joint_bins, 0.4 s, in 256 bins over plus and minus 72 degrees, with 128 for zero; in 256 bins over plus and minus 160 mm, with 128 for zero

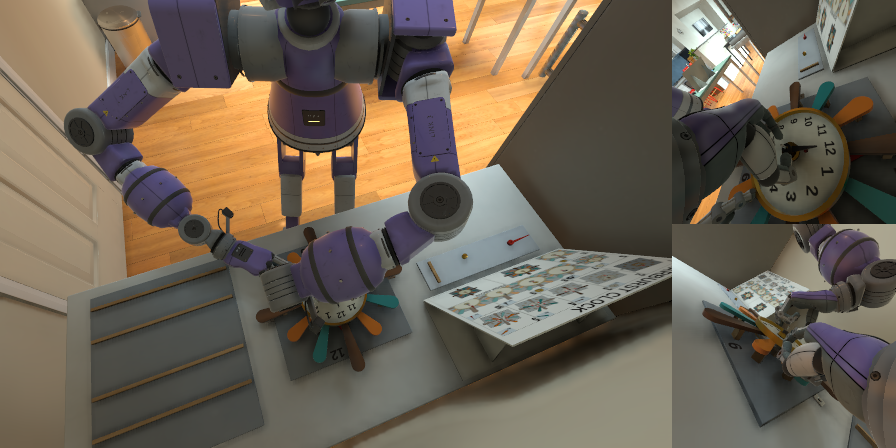R joints 41 62 -64 113 141 -12 -101, 355 -85 18, 21 48 -85, 35 78 52, 0, tips 33 78 95, 29 110 120, 5 40 64, -10 37 58. L joints 102 9 -107 80 99 -102 -152, 397 46 53, 0 0 -100, 69 -72 0, 14, tips 18 -26 106, 17 -68 108, 6 -44 74, -10 -40 66. Torso joints 459. Base. Camera 625 34 785, -48 3 -88, 0 100 3

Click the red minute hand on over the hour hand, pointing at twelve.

128 128 128 128 128 128 128 0 128 128 128 128 128 128 128 128 128 128 128 128 132 152 132 150 134 129 144 38 128 128 128 128 128 128 128 128 128 128 128 128 128 128 128 128
